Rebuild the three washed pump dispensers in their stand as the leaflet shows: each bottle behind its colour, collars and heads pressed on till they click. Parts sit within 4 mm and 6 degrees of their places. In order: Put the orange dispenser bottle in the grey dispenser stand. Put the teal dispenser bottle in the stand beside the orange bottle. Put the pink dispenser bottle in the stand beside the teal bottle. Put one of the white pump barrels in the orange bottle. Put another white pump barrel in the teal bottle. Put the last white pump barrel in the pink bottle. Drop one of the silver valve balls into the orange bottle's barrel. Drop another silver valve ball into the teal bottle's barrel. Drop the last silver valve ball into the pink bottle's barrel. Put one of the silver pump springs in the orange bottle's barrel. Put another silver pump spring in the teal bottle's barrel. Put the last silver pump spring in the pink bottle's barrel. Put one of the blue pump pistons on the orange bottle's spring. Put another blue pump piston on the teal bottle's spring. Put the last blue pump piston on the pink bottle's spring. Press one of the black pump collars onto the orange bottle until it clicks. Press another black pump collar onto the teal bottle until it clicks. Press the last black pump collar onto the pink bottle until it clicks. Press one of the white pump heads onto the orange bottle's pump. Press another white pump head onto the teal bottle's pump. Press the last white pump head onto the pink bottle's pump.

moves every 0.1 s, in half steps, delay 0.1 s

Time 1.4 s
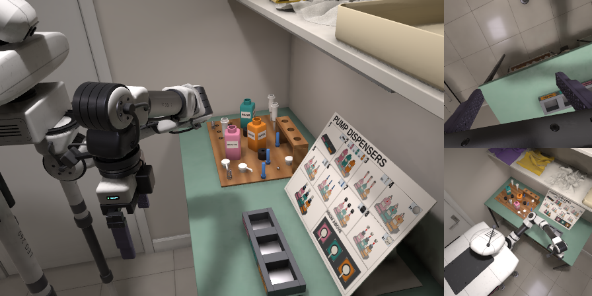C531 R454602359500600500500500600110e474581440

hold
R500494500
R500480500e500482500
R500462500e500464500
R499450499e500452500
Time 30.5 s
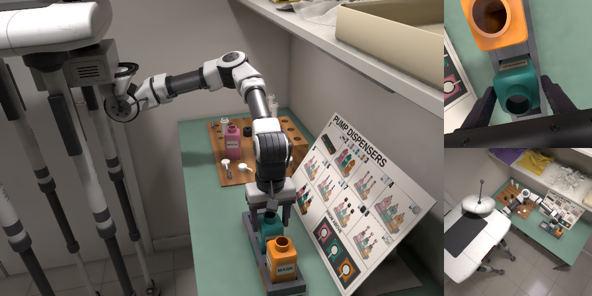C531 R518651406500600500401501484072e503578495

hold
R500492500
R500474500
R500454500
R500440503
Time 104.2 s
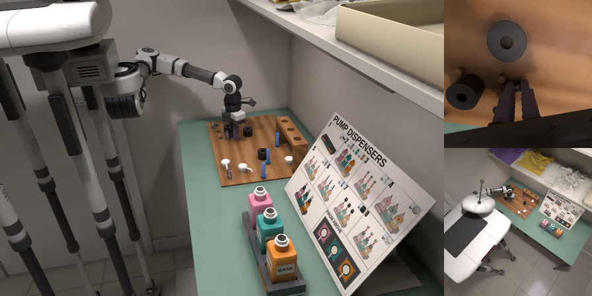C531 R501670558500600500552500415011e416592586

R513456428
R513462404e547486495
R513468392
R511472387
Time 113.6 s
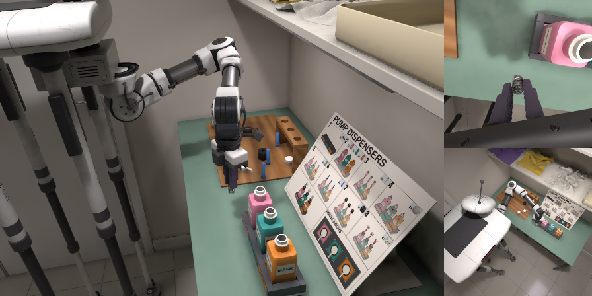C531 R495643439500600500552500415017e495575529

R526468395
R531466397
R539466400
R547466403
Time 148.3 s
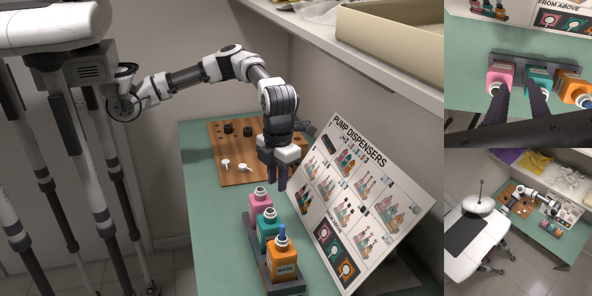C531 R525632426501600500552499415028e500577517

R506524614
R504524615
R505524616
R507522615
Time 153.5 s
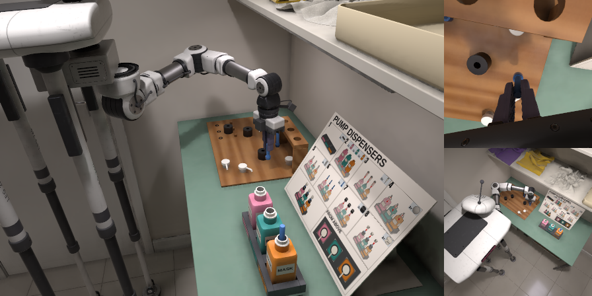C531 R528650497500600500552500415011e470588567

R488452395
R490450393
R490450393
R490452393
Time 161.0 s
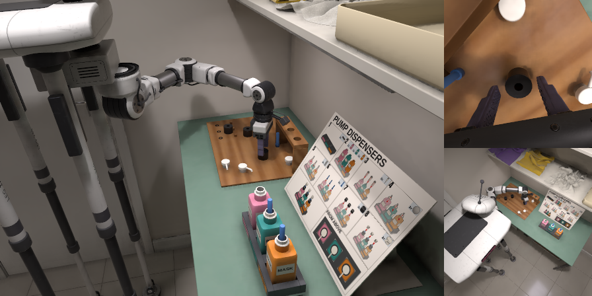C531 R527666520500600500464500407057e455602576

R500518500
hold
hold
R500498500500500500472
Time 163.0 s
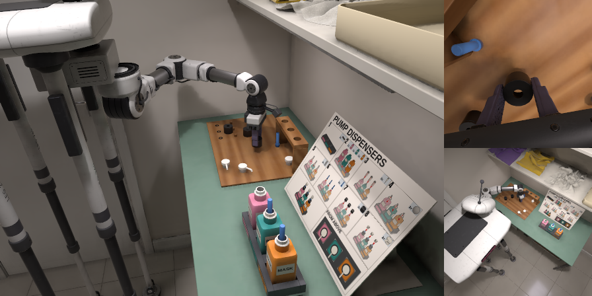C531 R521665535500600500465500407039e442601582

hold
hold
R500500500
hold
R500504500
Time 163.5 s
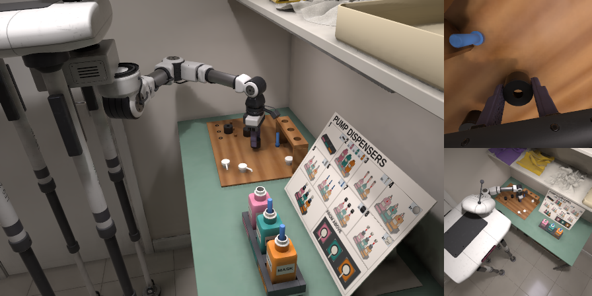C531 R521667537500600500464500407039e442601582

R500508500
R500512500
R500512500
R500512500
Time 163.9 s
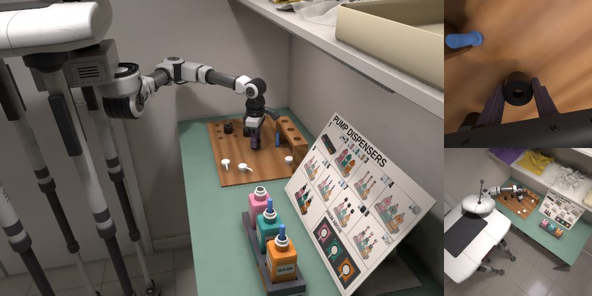C531 R521669537500600500464500407039e442602582

R500510500
hold
R500500500
hold
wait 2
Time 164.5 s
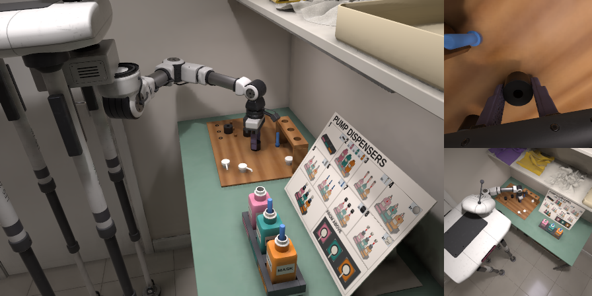C531 R521670537500600500464500407039e442602582

hold
hold
R500500500500500500513
hold
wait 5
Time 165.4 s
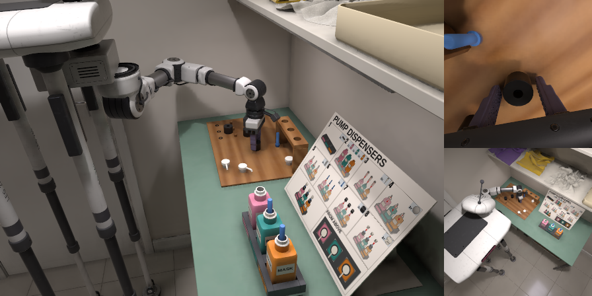C531 R521670537500600500464500407052e442602582

hold
R501478499
R504456496500498497500
R514448479496492487500
R525458462493486477495
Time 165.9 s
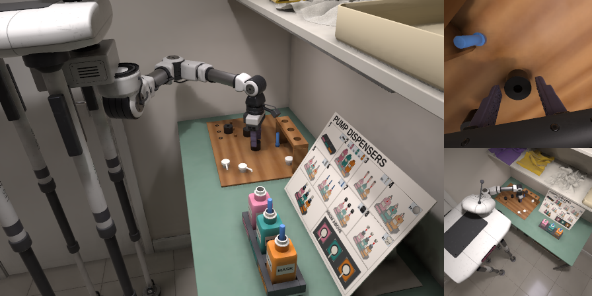C531 R522663535504600499467500406052e442600582

R540476443490480466500
R550492433489476458500
R553500428490474453500
R552502426491474451500
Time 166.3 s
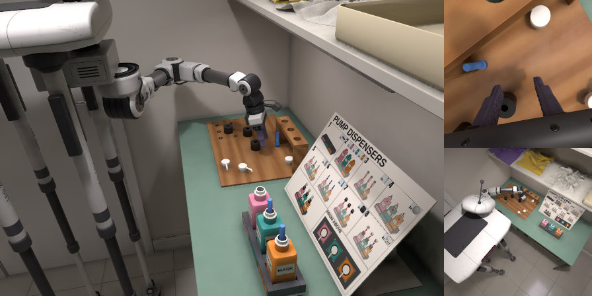C531 R530660524526596495480501402047e441602582

R552502426493474450500e522556486
R553504430497474452500e532566479
R550510444498478462500e537562475
R543516461500486473500e534546478
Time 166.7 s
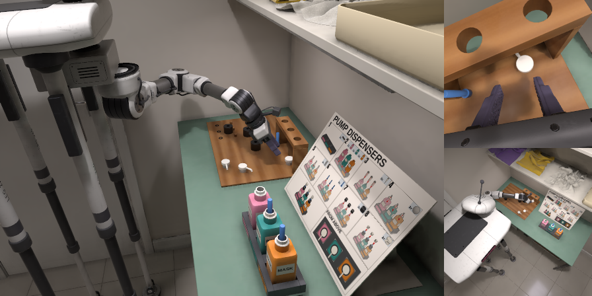C531 R540660510557582499498500400047e445613579

R526514482501492486500e520526487
hold
R500500500500500497500
hold
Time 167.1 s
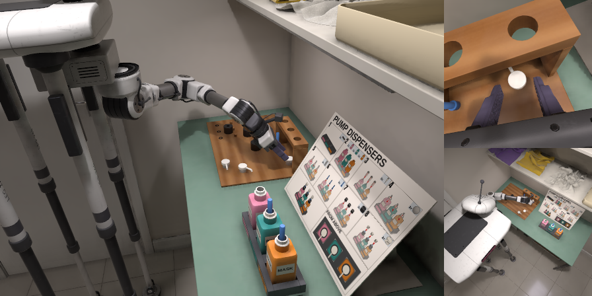C531 R545662506564577502503500400047e450619576

R500502500
hold
hold
R507510502
R517520504
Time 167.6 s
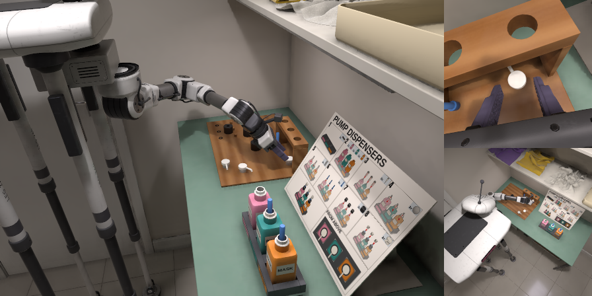C531 R545663506565576502503500400047e450619576

R521524502
R520522501
R517520501
R514518501
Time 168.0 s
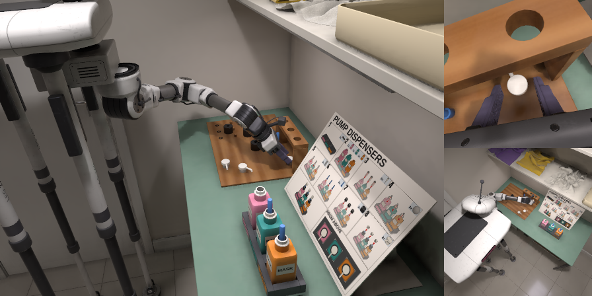C531 R549667507564576502503500400047e451621575

R508512500
hold
R500500500
R500500500500500500472
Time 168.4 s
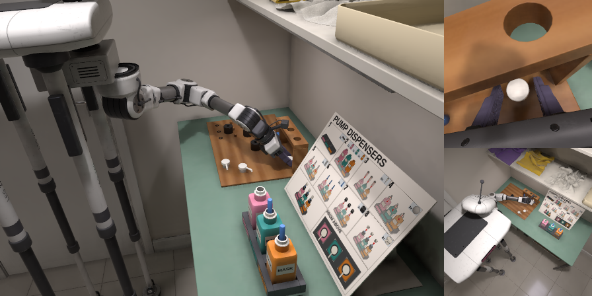C531 R550669507565576502503500400047e452623574

hold
hold
hold
hold
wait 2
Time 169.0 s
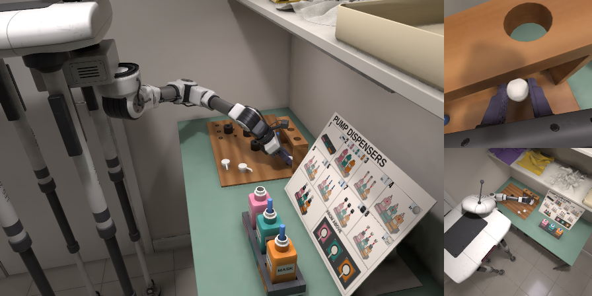C531 R550670507565576502503500400030e452623574

hold
R484482503
R467466508
R449458522
R440460538
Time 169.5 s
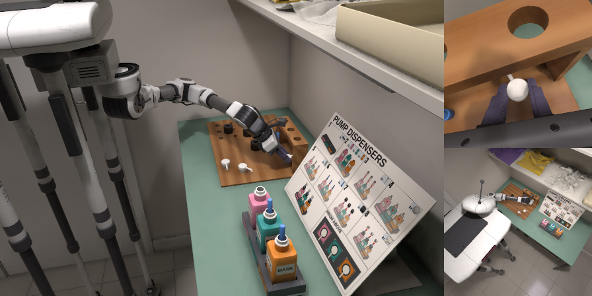C531 R547666508565576502503500400030e450621576

R428458557
R420460570e388458537
R421464582e371460530
R433470593e367464520
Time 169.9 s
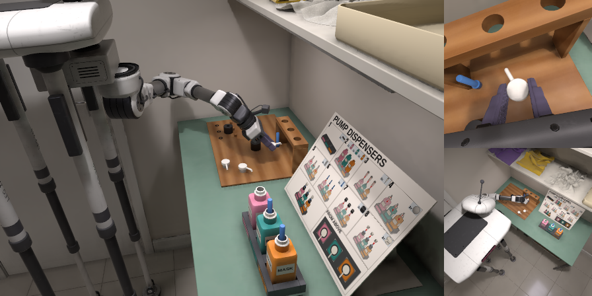C531 R533658518565576502503500400030e432615583

R462486604e385472510
R492506613
R519530607
R532548595
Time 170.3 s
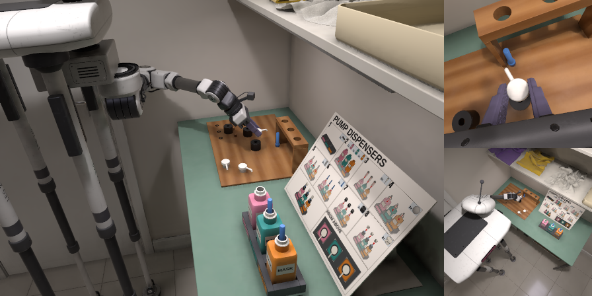C531 R525655538564576502503500400030e410609585

R526558565
R514556536
R505536514
R501514504
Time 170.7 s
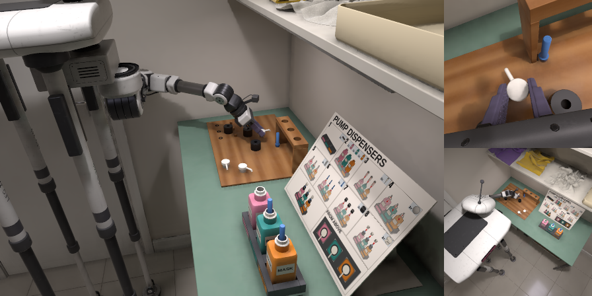C531 R530665553564577501503500400030e407613584

hold
hold
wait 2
R501504499
R500508500
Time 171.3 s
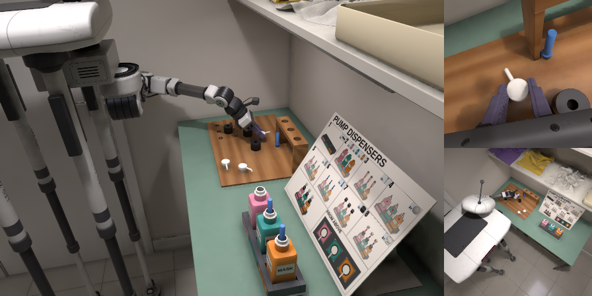C531 R530667553564576502503500400030e407615584

R500512500
R500512500
R500510500
R500508500
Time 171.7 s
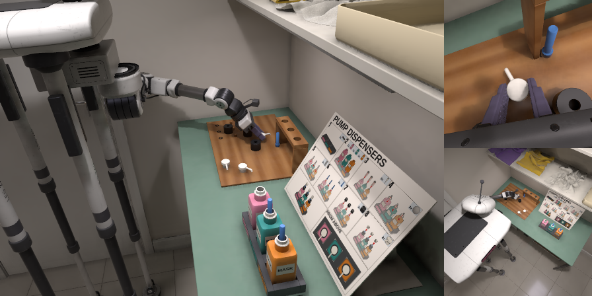C531 R530669553564577502503500400030e407616584

R500500500
hold
hold
hold
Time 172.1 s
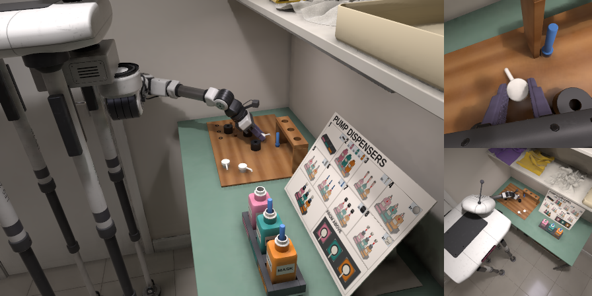C531 R530670553564576502503500400030e407616584

hold
hold
R500500500500500500514
hold
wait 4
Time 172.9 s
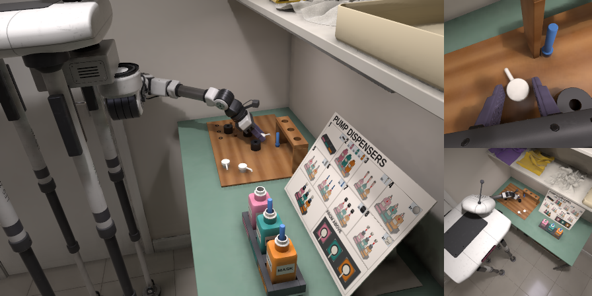C531 R530670553564576502503500400044e407616584

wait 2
R487484498
R475468499
R465456494500502506500
R464458487499506517500
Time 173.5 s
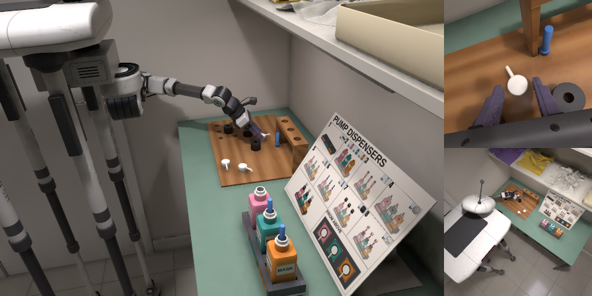C531 R527665553564577502503500400044e405614584

R472464475500510530500
R479472465501514543513
R489482461502518550500
R496490460503520551500
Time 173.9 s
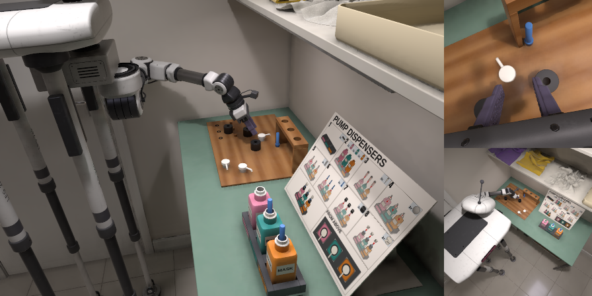C531 R521658547545589498495500400044e409600586

R501498459505520550500
R502500460506518548500
R502510466506516543500
R501516475507512534500
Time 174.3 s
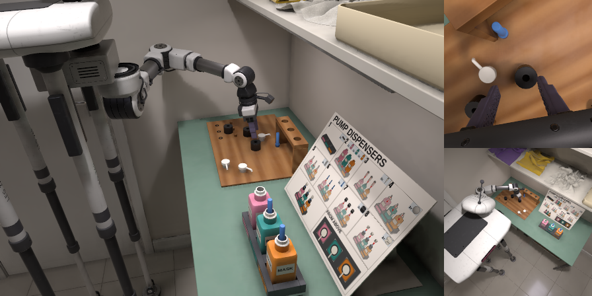C531 R521658539509600498480500402057e436588583

R499516487505508520500
R499506496
hold
hold
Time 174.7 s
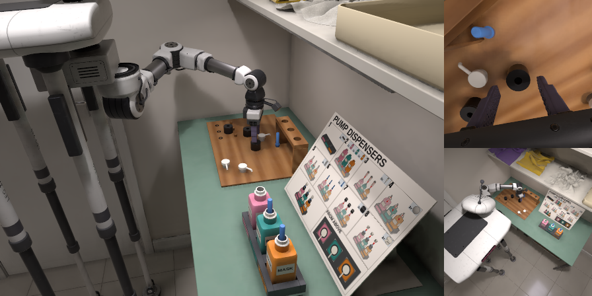C531 R521660537500600500477500403057e442587581

R500514500
R499526499
R499532499
R500530500
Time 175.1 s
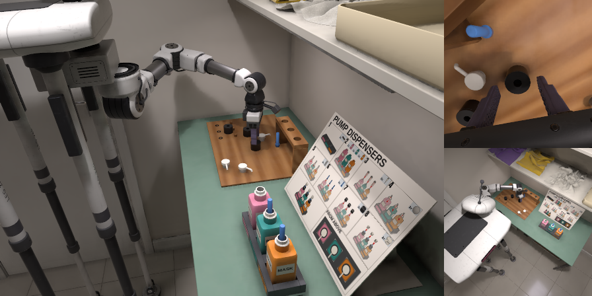C531 R521664537500600500477500403057e443588581

R500530500
R500528500
R500518500
hold
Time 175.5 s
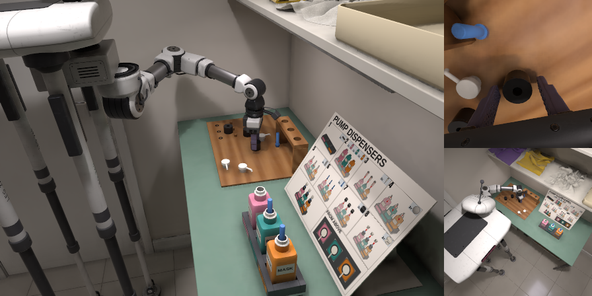C531 R521669537500600500477500403057e443591581

hold
R500500500500500500472
hold
hold
hold
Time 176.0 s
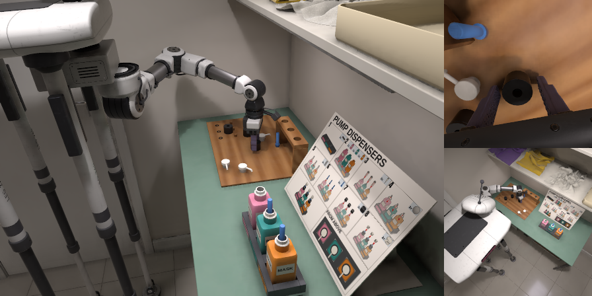C531 R521670537500600500477500403056e443592581

hold
hold
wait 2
R502482496500502500500
R502466487500506500500
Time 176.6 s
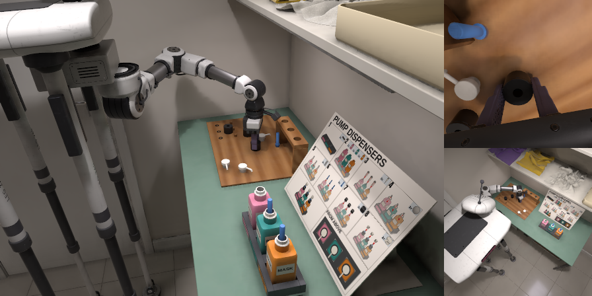C531 R521670537500600500477500403040e443592581

R506464468500516500500
R508474449500526500500
R510488437500532500500
R511496431500534500500
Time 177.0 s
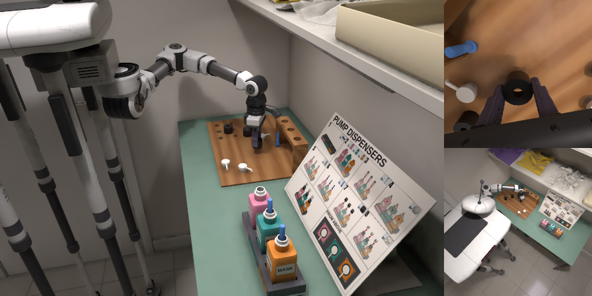C531 R522663529500600500464500407040e446589580

R512502430500534500500
R512508433499534501500
R508518447499528501500
R505524463500518500500
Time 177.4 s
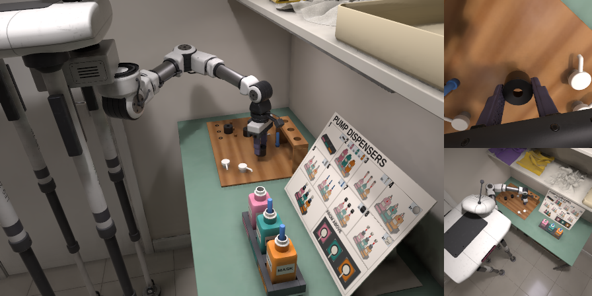C531 R524665514500600500441500419040e458590574

R502518482499508499500
hold
hold
R500500500500500500500
